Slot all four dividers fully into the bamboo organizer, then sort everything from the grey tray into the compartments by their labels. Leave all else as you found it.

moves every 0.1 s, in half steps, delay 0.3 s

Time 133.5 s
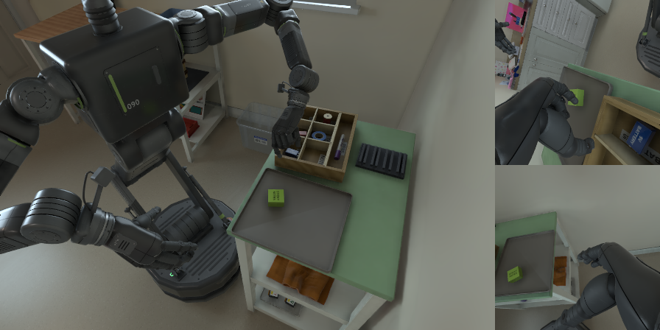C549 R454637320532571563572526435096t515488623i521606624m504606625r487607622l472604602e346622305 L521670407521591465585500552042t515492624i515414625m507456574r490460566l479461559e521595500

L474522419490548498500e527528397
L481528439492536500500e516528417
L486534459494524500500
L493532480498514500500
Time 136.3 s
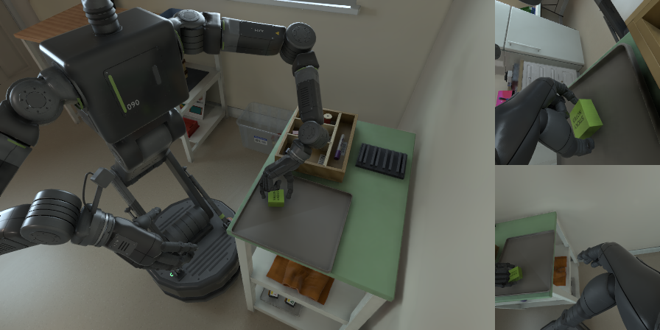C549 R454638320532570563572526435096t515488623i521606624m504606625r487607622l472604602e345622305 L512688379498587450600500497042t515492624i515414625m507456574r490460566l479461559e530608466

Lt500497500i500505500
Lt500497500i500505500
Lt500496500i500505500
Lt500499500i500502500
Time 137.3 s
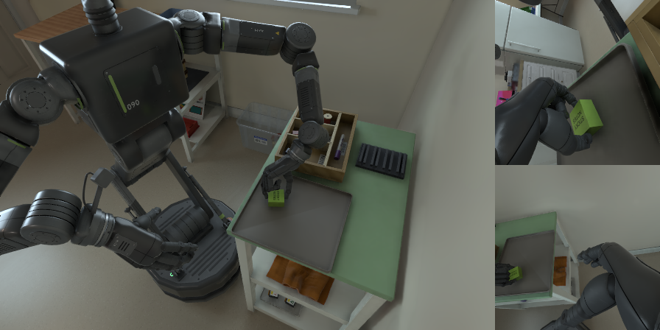C549 R454638320532570563572526435096t515488623i521606624m504606625r487607622l472604602e345622305 L512688379498587450600500497029t515484624i515424625m507456572r490460564l479461557e530608466

L500438502m500500497r500500497l500500498e503466514
L500440500
L498458502i502514498m500500497r500499497l500500498
L500476502
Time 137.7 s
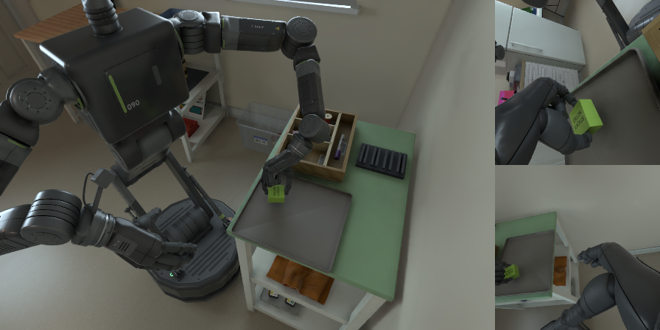C549 R454638320532570563572526435096t515488623i521606624m504606625r487607622l472604602e345622305 L512678379499587450600500497028t515483624i515424625m507456568r490460560l479460554e531603468

Lm500500497l500499498
L500498500
Lm500499498r500499499l500499499
hold
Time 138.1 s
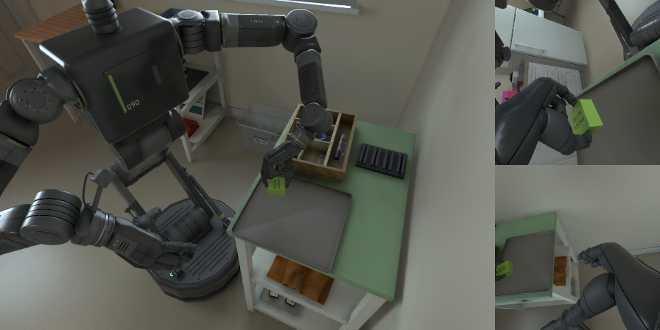C549 R454638320532570563572526435096t515488623i521606624m504606625r487607622l472604602e345622305 L512673379498587450600500497028t515483624i516424625m507456565r490459558l479460552e531600469

hold
L506496510498494498500r499499499l500499500
L517494523498486498500
L530490541500474500500
L544488554500464500500
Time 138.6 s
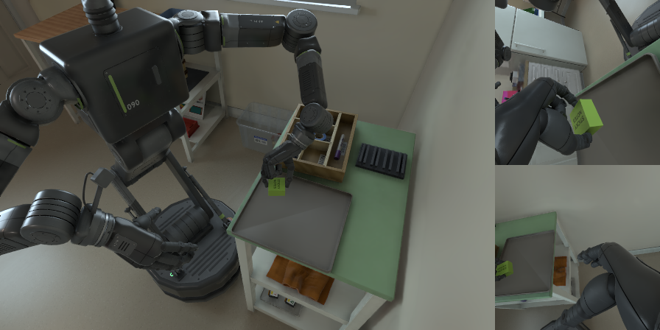C549 R454638320532570563572526435096t515488623i521606624m504606625r487607622l472604602e345622305 L512673379499587450600500498029t515483624i516424625m507455563r490459557l478459551e531600469

L557486569500452500500e476482591
L564488579500446500500e465482601
L566492581500444500500e460488596
L566496581500442500500e454492592
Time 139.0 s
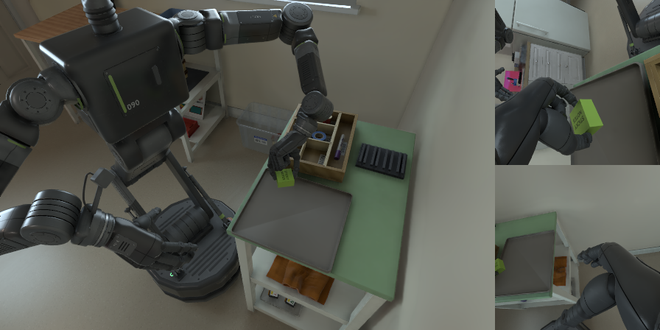C549 R454638320532570563572526435096t515488623i521606624m504606625r487607622l472604602e346622305 L522671390512587451597500524029t515483624i516424625m507455563r490458556l478458551e527598485

L565504577500444500500e454494580
L563508575500446500500e457496566
L555518565500454500500
L546526550500462498500
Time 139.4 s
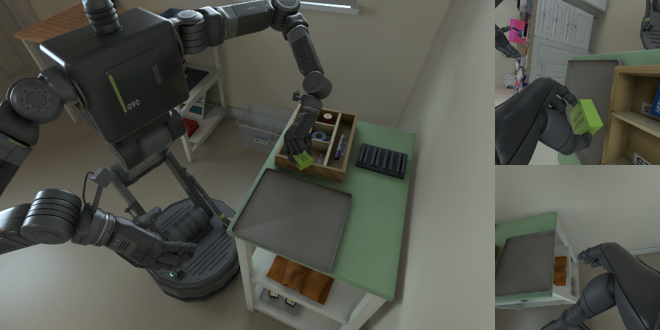C549 R454638320532570563572526435096t515488623i521606624m504606625r487607622l472604602e345622305 L534670405528587459582500557029t515483624i516424625m507455563r490458556l478458551e520596500

L531534531500476498500
L515540519500486500500
L506542506
L502542502
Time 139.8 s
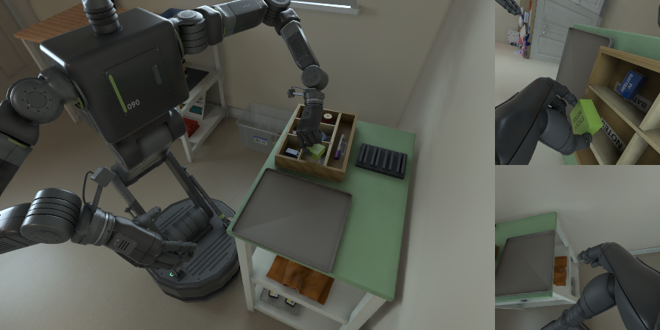C549 R454637321532571563572526435096t515488623i521606624m504606625r487607622l472604602e345622305 L546675418540586469561500579029t515483624i516424625m507455563r490458556l478458551e513596511

L500534498
L500526498
L498514498
L498508500
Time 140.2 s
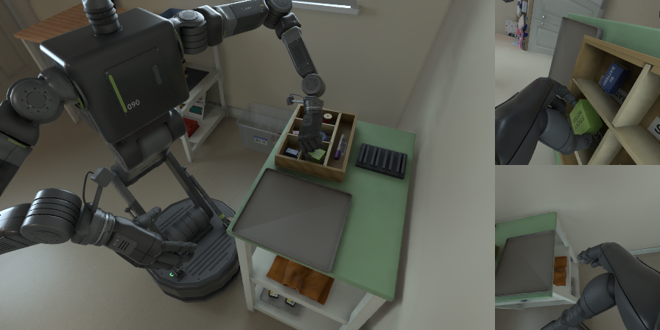C549 R454638320532571563572526435096t515488623i521606624m504606625r487607622l472604602e346622305 L547684420541586471558500582029t515483624i516424625m507455563r490458556l478458551e514598509

hold
hold
hold
Lt501493499i501507499
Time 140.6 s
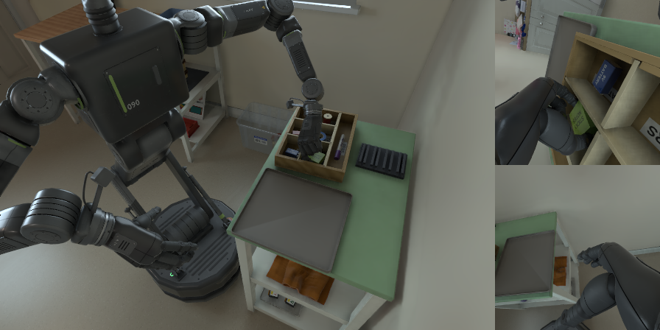C549 R454637320532571563572526435096t515488623i521606624m504606625r487607622l472604602e346622305 L547687420541586471558500581029t515484624i516424625m507455563r490458556l478458551e515599508

L500500500t501500500i500501500
L500498500t500501500i500499500
Lt500501500i500498500
L500496500t500502500i500498500
L500494500t500503500i500498500
L500488500i500498500
L500482500i500498500m500501505r500502503l500500502
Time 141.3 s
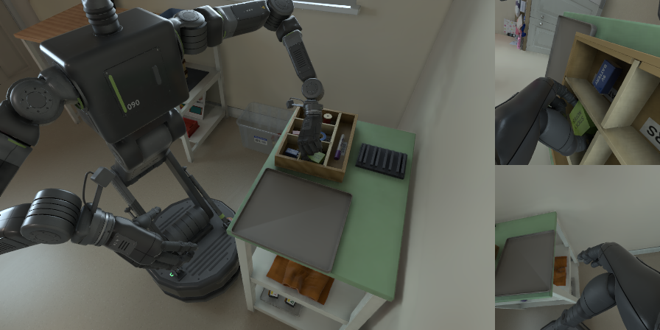C549 R454638320532570563572526435096t515488623i521606624m504606625r487607622l472604602e346622305 L547687420541586471558500581032t515486624i515422625m507455563r490458556l478458551e515599508

L500468500i500498500m500500506r500502506l501502505
L500454504m500500506r500500505l501503504
L503442518m500500506r500500503l501502504
L507436532r500500502l500500503
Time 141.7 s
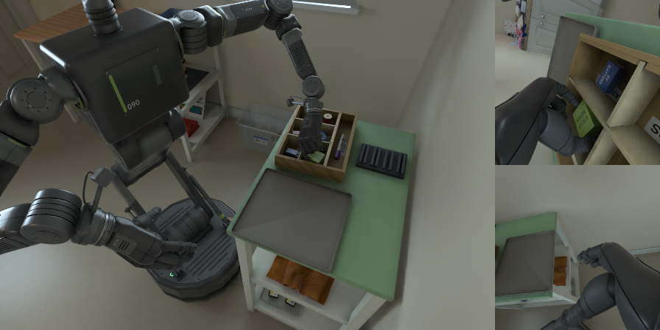C549 R454638320532571563572526435096t515488623i521606624m504606625r487607622l472604602e346622305 L547684420541586471558500581035t515488624i515420625m507456566r490459558l478458552e515598509

L512432551m500501503r500500502
L515434565t500499500r500500502l500500502
L519436575m500500501r500500502
L520436579r500500502
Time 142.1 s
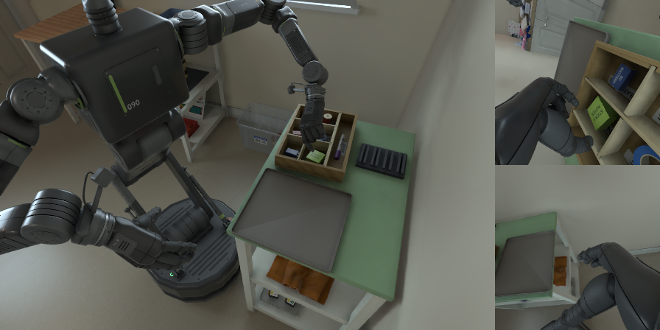C549 R454638320532570563572526435096t515488623i521606624m504606625r487607622l472604602e346622305 L548672425541586471558500581036t515488624i515419625m507456573r490460563l478460558e510596515

Re500498500 L519442573e452504536
L515452563l501500501e461508526
L512466543
L507478526
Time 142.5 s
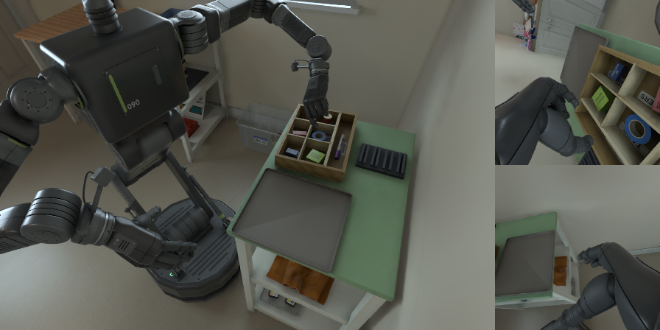C549 R454637321532570563572526435096t515488623i521606624m504606625r487607622l472604602e346622305 L552659440541586470558500581035t515488624i515419625m507456574r490460565l478461559e499594524

L503488512
L502494502
hold
hold
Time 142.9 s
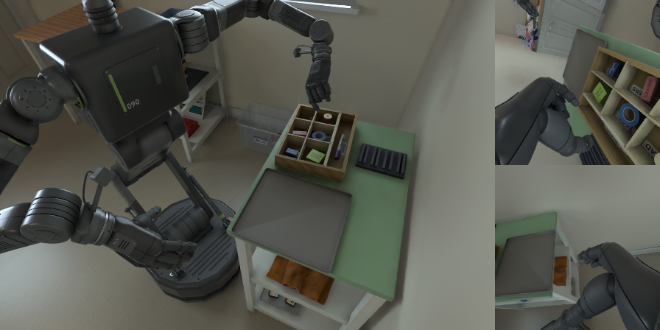C549 R454637321532571563572526435096t515488623i521606624m504606625r487607622l472604602e345622305 L554652449541586470558500581035t515488624i515419625m507456574r490459566l479461560e493595529

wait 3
L500500496
L500500494
L500500496
hold
hold
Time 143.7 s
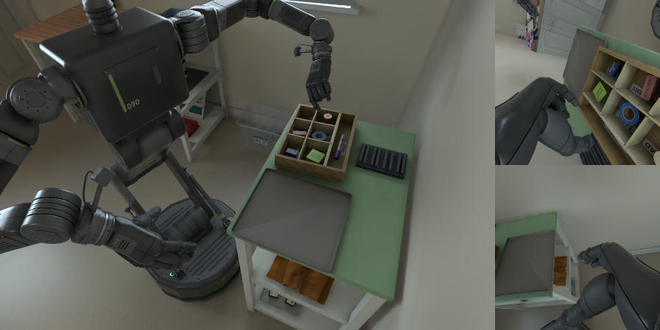C549 R454637321532571563572526435096t515488623i521606624m504606625r487607622l472604602e345622305 L554652449541586471558500581035t515488624i515419625m507456574r490459566l479461560e493595529

hold
hold
hold
hold
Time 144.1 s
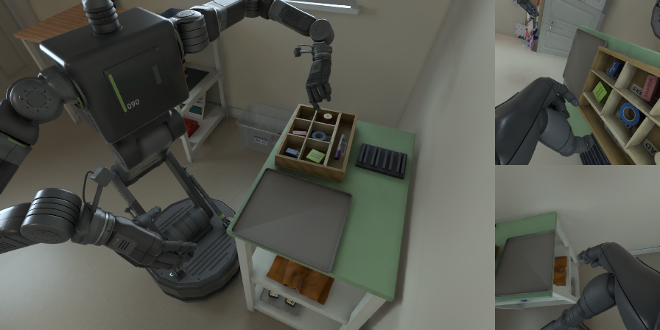C549 R454637321532571563572526435096t515488623i521606624m504606625r487607622l472604602e345622305 L554652449541586471558500581035t515488624i515419625m507456574r490459566l479461560e493595529

hold
hold
hold
hold
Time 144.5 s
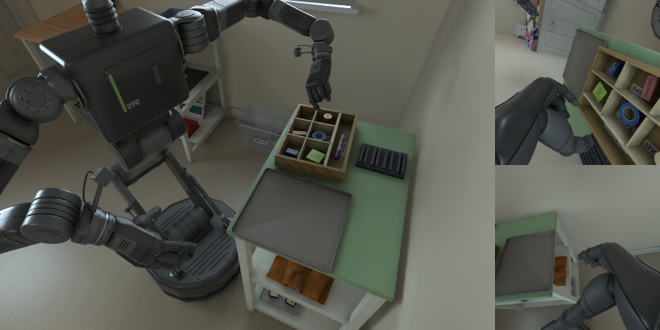C549 R454637321532571563572526435096t515488623i521606624m504606625r487607622l472604602e345622305 L554652449541586471558500581035t515488624i515419625m507456574r490459566l479461560e493595529

done
